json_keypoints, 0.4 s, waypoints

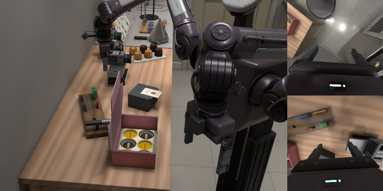R 274 -611 181, 0 -1 -100, -37 -93 1, 84. L 414 281 368, 0 0 -100, 0 100 0, 110. Base. Camera 843 718 886, -44 -73 -52, -87 50 2
{"right": {"points": [274.0, -610.2, 301.0, 293.2, -563.0, 180.6, 254.6, -659.2, 181.4]}, "left": {"points": [413.8, 281.4, 488.3, 413.6, 346.5, 368.3, 413.5, 216.5, 368.2]}, "base": [0.0, 0.0, 0.000]}

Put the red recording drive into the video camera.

{"right": {"points": [347.6, -526.5, 268.2, 362.0, -476.6, 148.2, 333.4, -576.2, 148.1]}, "left": {"points": [413.9, 281.8, 488.6, 413.7, 346.7, 368.5, 413.7, 216.7, 368.6]}}
